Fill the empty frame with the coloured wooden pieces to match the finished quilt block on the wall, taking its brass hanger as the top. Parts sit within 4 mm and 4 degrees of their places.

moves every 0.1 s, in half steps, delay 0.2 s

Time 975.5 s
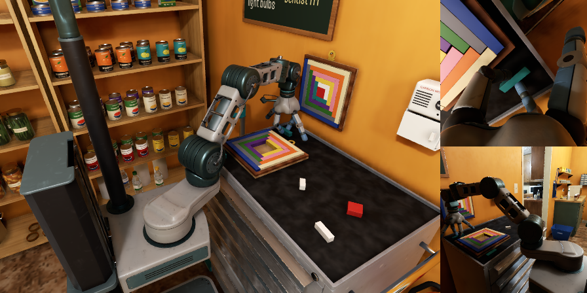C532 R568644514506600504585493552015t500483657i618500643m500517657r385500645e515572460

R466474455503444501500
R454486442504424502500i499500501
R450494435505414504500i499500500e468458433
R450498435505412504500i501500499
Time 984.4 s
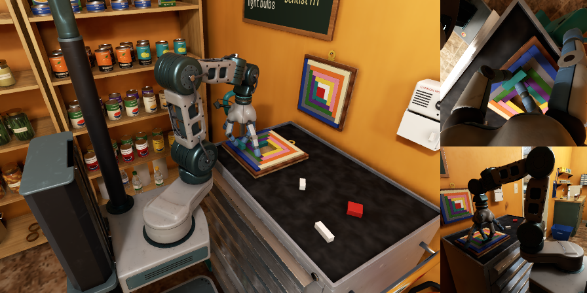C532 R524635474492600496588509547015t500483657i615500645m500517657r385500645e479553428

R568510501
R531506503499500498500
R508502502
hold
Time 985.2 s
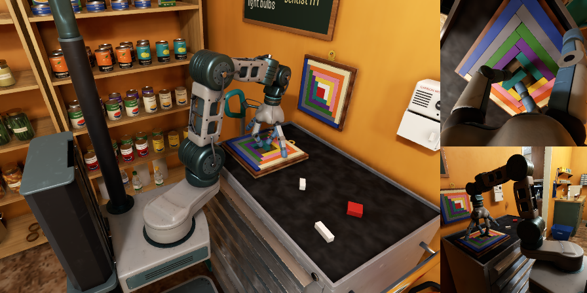C532 R540638475489599494587513547015t500483657i615500645m500517657r385500645e493554435

R500518500
R500518500
R500516500
R500510500
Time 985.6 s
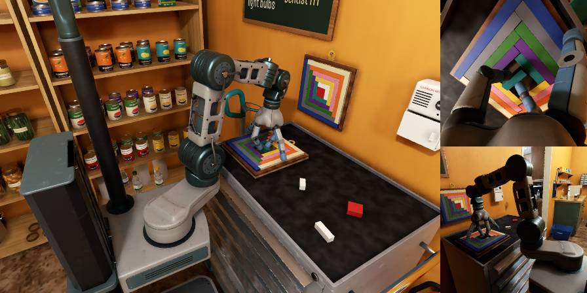C532 R539642475489599494587513547015t500483657i615500645m500517657r385500645e494554435

hold
hold
hold
R500498500t500501500m500499499
R500494500t500499500m500499500
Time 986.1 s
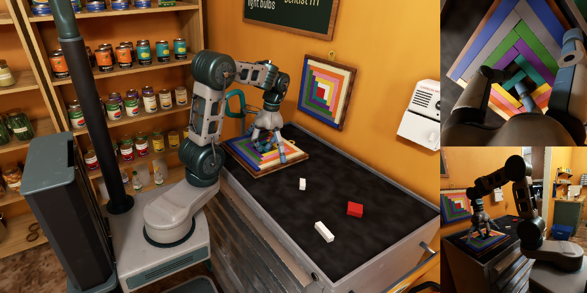C532 R539643475489599494587513547015t500483657i615500645m500517657r385500645e494554436

R500488500500502500500t500498500m500502500
R499486498t500496500m500505500
R495490496t500496500
R489496495i503500498r497500498
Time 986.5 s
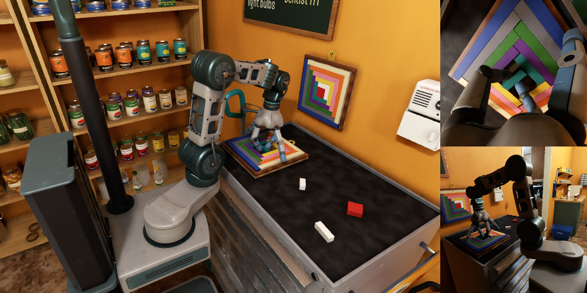C532 R539641475489599494588513546019t500481657i615500645m500519657r385500645e494554435

R482498490t500498500i506500495m500502500r494500496
R474500486i507500495r493500495
R470500484t500499500r495500496
R473500484
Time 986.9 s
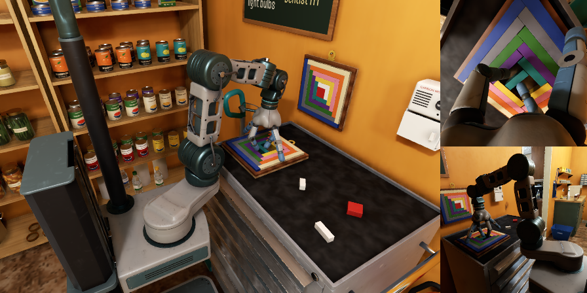C532 R536641473489599494588513546026t500478657i620500641m500523657r380500641e490553433

R485500491500500500500i501500499
hold
hold
R504500502
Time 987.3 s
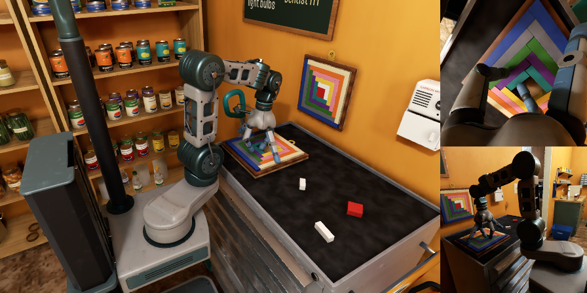C532 R532640471489599494588512546028t500477657i623500639m500524657r377500639e487553431

R506496501
R508484494
R510474479r499500499
R522476442501502497500i501500499
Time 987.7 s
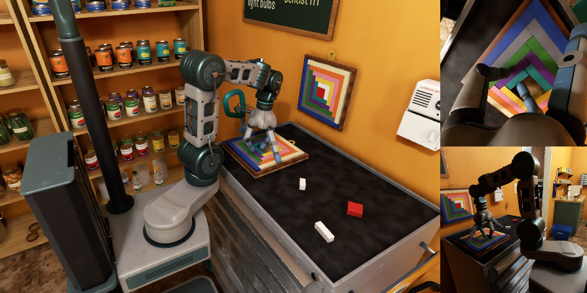C532 R533639471489599494588513546027t500477657i623500639m500523657r377500639e487553431

R534484406502504496500
R541492384502506496500r499500499e484500453
R545498379502506496500e488502460
R545500379502506496500
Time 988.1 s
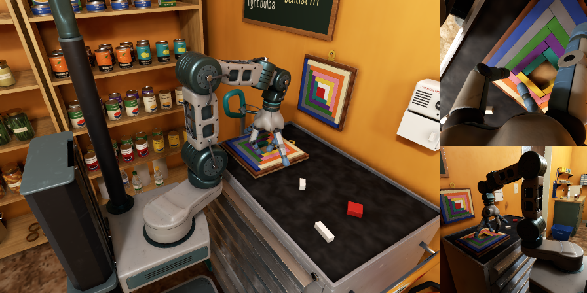C532 R539635453491600496589510544027t500477657i624500639m500523657r377500639e484553422

R545500376499506496500
R545500376499506496500
R545500379499504496500
R545500376499504496500
